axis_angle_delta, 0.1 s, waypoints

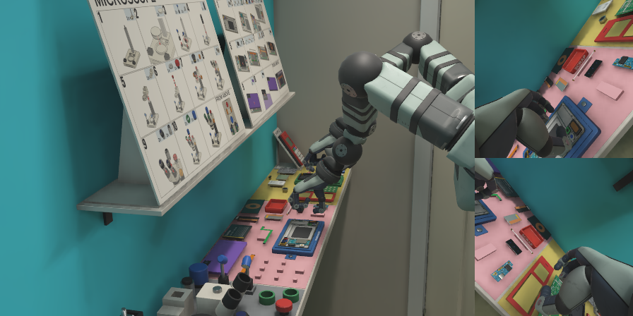R 471 -239 86, 0 1 -100, 100 1 0, 20, tips 14 16 91, 14 62 91, 5 36 62, -9 34 56. L 473 -42 42, 3 3 -100, -100 4 -2, 17, tips 14 -19 91, 14 -60 91, 6 -37 62, -8 -34 55. Base. Camera 210 1266 591, 31 -91 -28, -95 -31 -5

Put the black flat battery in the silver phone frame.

right position: 0.0 0.0 0.0; gripper: 2.0; thumb: -0.1 -0.1 -0.1; index: 0.0 0.0 0.0; middle: 0.0 0.0 -0.1; ring: 0.0 0.0 0.0
left position: 1.5 0.6 1.6; rotation: 0.23 -0.22 -0.95 10.2; gripper: 1.8; thumb: 0.0 0.0 0.0; index: 0.0 0.1 0.1; middle: 0.0 0.0 0.0; ring: 0.0 0.0 0.0
base: 0.0 0.0 0.0
